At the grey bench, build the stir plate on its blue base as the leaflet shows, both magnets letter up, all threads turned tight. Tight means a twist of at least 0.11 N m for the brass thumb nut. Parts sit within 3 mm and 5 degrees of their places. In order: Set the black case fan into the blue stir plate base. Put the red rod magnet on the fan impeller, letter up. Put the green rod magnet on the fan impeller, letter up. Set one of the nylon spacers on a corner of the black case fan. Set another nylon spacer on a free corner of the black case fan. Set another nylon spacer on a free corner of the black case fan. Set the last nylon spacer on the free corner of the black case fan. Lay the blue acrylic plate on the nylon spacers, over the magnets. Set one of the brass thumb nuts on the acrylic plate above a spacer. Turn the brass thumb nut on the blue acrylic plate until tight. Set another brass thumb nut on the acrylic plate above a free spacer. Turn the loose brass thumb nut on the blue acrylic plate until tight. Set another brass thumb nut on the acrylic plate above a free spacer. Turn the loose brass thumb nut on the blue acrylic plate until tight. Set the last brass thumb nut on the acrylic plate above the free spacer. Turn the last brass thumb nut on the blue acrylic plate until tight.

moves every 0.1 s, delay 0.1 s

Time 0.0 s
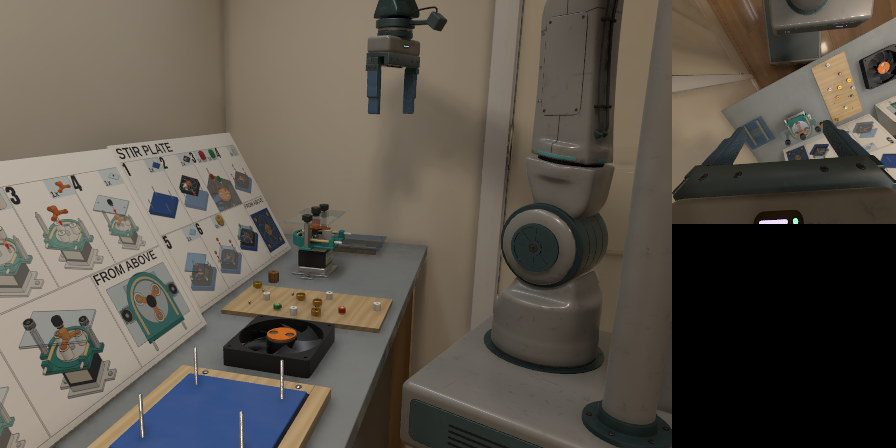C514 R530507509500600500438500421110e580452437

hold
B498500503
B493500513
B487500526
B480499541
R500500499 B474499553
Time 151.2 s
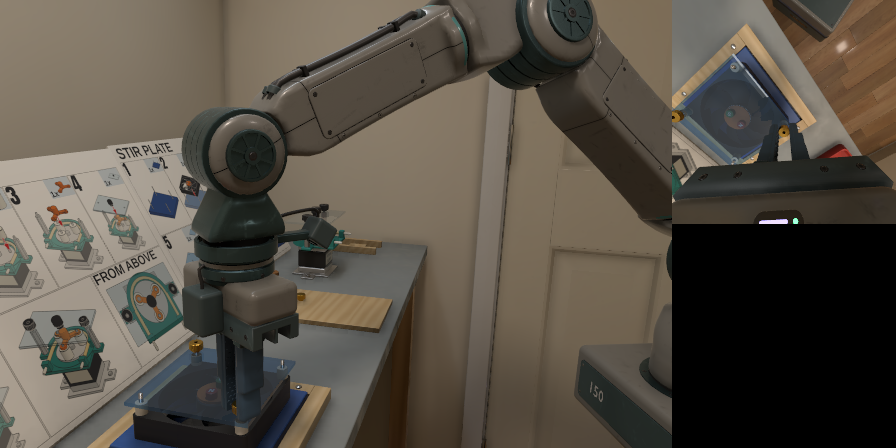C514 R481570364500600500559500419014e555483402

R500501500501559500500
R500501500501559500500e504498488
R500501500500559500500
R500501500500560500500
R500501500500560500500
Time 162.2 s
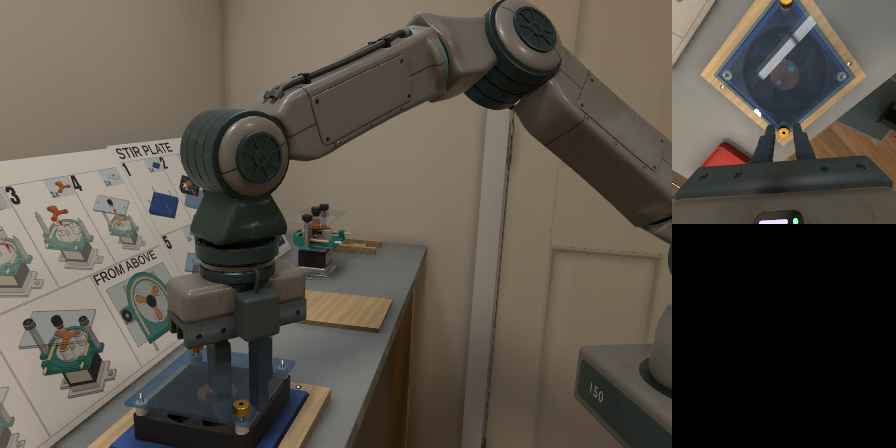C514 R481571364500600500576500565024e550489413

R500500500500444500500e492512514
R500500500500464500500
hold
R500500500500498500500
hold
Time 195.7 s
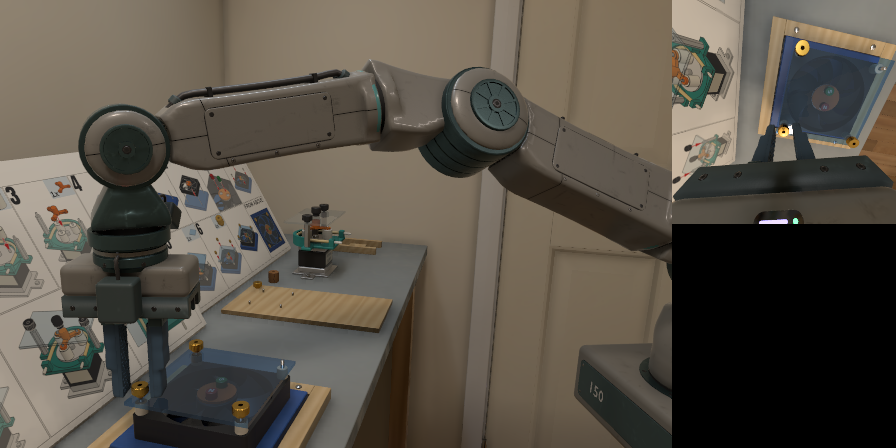C514 R456570371500600500599500511023e539507401

R500500500500441500500
R501500499500440500500
R500500500500440500500
R500500500500445500500
R500500500500464500500
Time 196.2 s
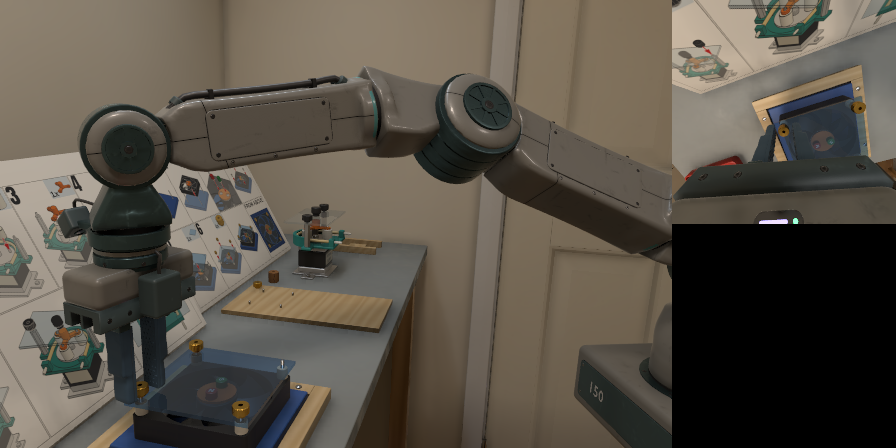C514 R456570371500600500541500591023e538509404

hold
hold
R500500500499500500500
hold
hold
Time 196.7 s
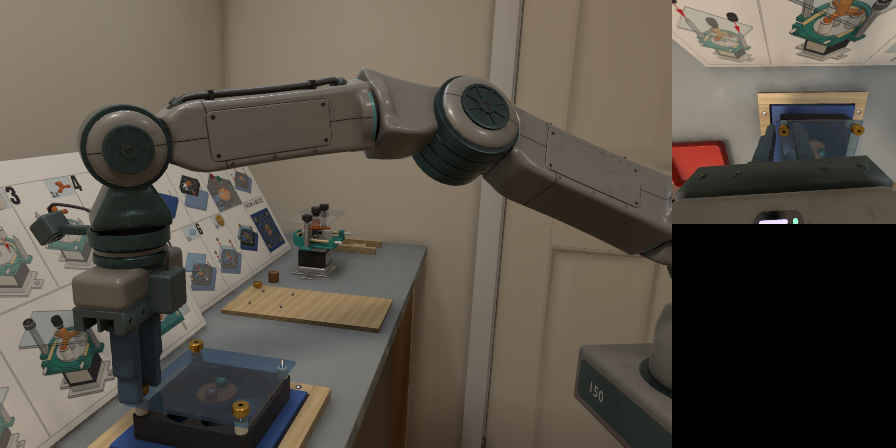C514 R456570371500600500520500598023e537509405

hold
R499500500500500500476
R499500501
hold
hold
R500500501500504500500
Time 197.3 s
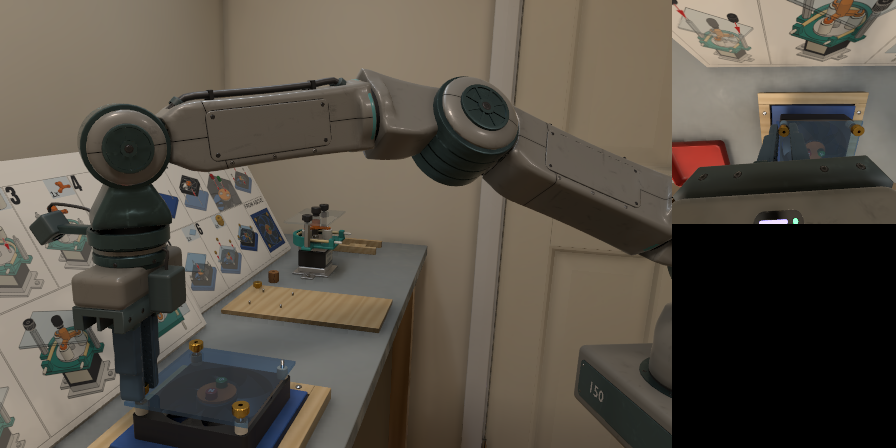C514 R456570371500600500520500598014e537509405

R500500500501524500500
R500500500501545500500e501499498
R500500500501556500500
R500500500500559500500
R500500501500559500500
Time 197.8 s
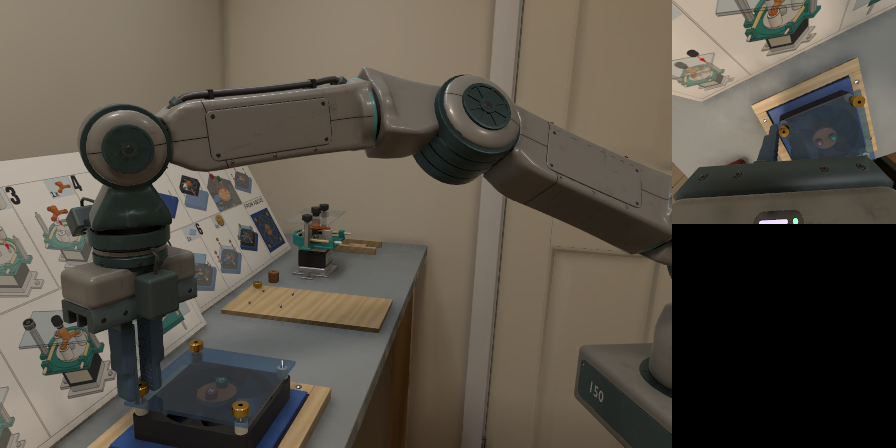C514 R456570371500600500565500576014e538509404

R500500501500559500500
R500500501500560500500
R500501501501560500500
R500501501501559499500
R500501501500559499500
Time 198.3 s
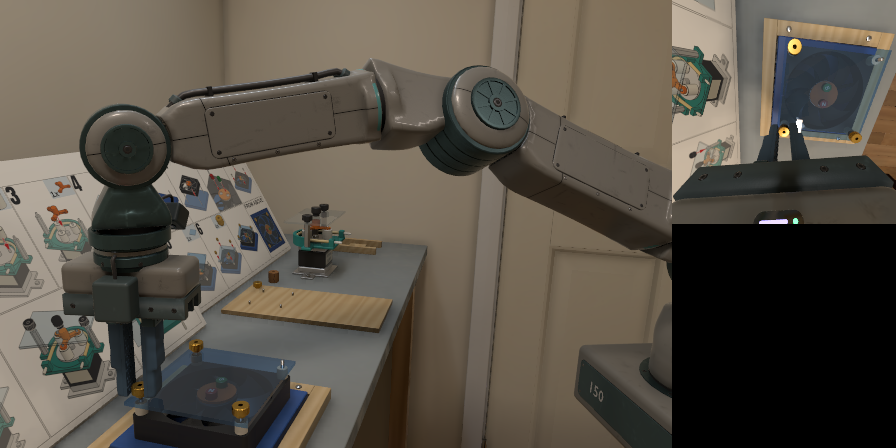C514 R456570371499600500598501481014e539507401

R500501501500560500500
R500501501500560500500
R500501501500559500500
R500501501501559499500
R500501501501560499500
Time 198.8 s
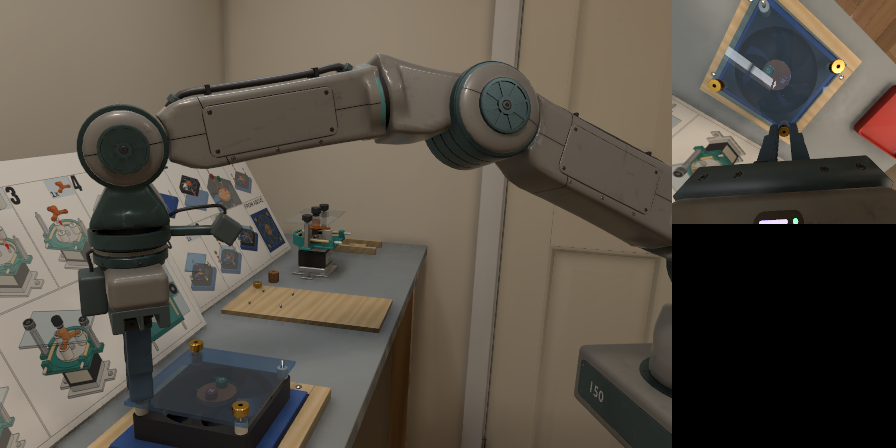C514 R456570371499600500533500406014e540505397

R500501501500560500500e500499496
R500501501500559500500
R500501501501559500500
R500501501501559500500
R500501501501560500500
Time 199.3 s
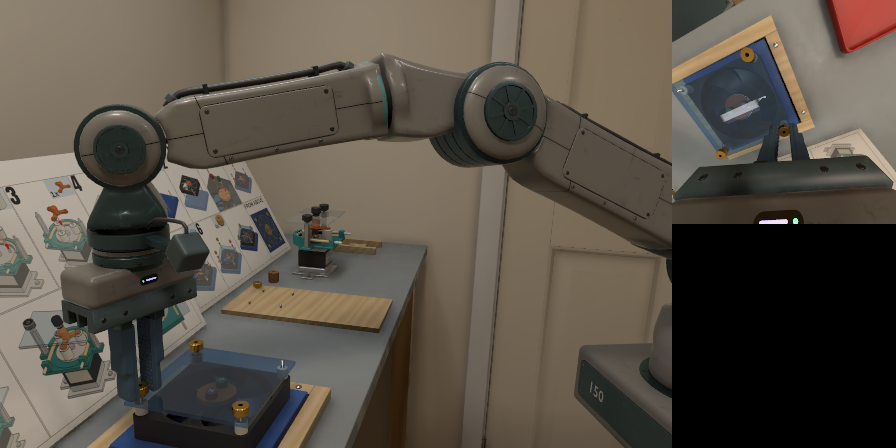C514 R456570371500600500435500424014e541505394

R500501501500560500500
R500501501500559500500
R500501501500559500500
R500501501501559499500
R500501501501560499500
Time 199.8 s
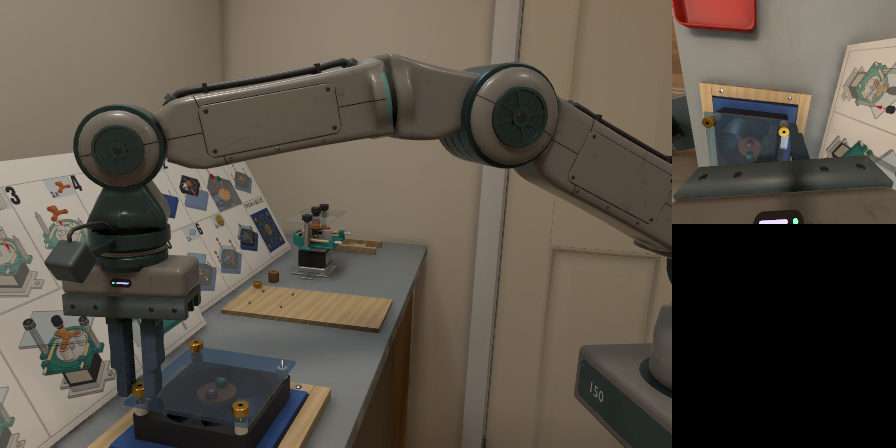C514 R456570371500600499402500518014e542504390

R500501501501556500500
R500501501500536500500
R500501501500515500510
hold
hold
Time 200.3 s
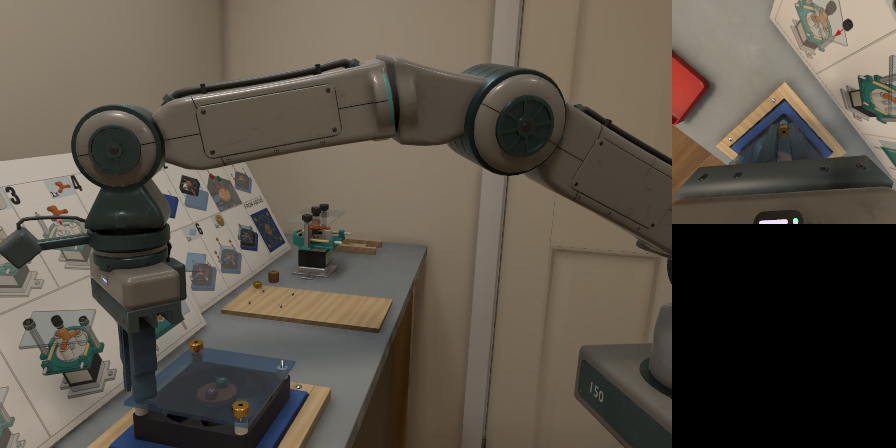C514 R456570371500600499440500580014e542505387

hold
R500500499500495500500
R500500499500476500500
R500500500500455500500
R500499500500443500500
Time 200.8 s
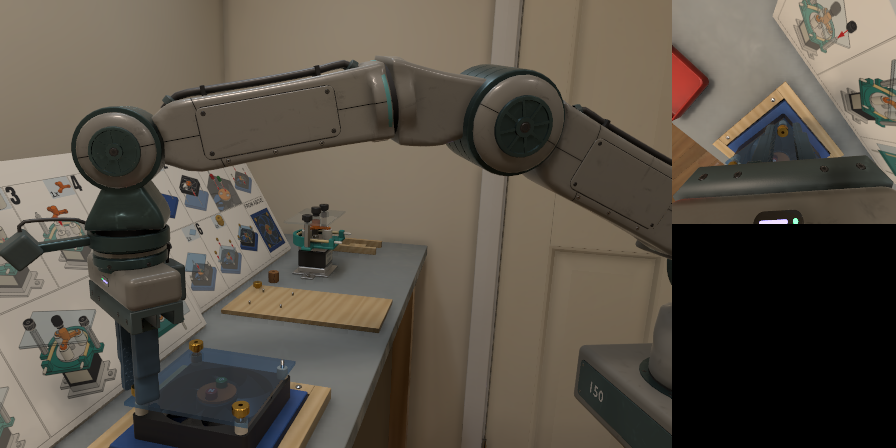C514 R456571371500600500431500572024e542505388

R500499500500441500500
R500500500500441500500e497500511
R500500500500441500500
R500500501499441500500
R500500500499440500500
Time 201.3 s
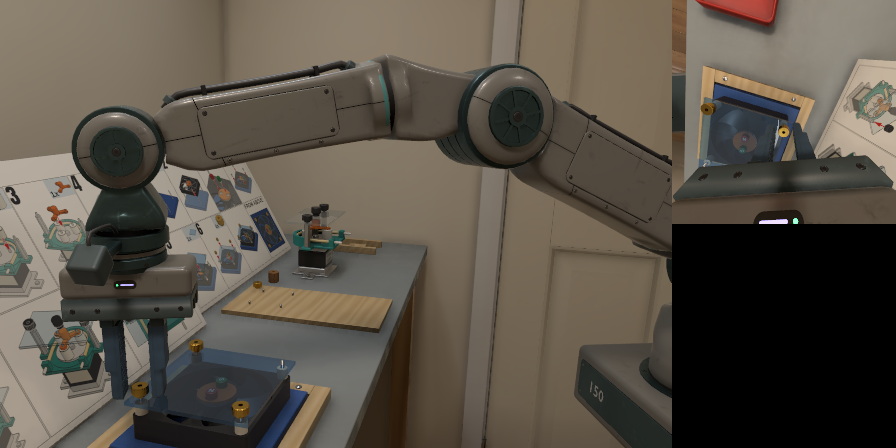C514 R456570371500600500402500479024e541505392

R500500500500440500500
R500500500500441500500
R501500500500441500500
R500500500500441500500
R500499500500441500500
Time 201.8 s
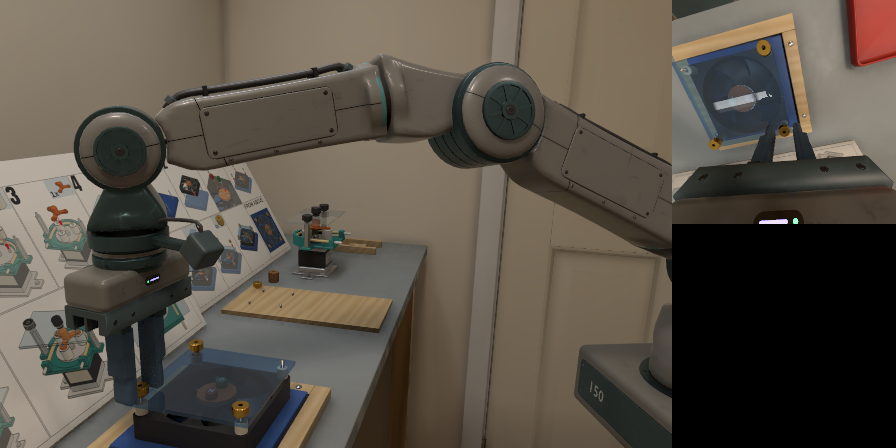C514 R456571371500600500469500405024e540505395

R500500500500441500500
R500500500500440500500
R500500500500440500500
R500500500500441500500
R501500500500441500500
